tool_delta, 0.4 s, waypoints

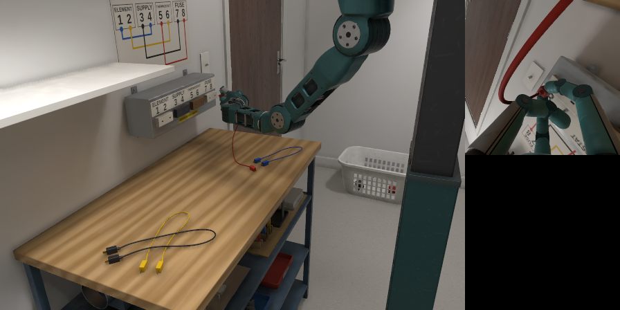R -45 397 1575, -39 0 92, -92 0 -39, 20, tips 0 29 107, 11 7 149, -11 7 149. Base. Camera 603, -1 39 92, 100 4 0

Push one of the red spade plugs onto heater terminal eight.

R500499502500500501485t500500499i485491490m516491490 B500500500
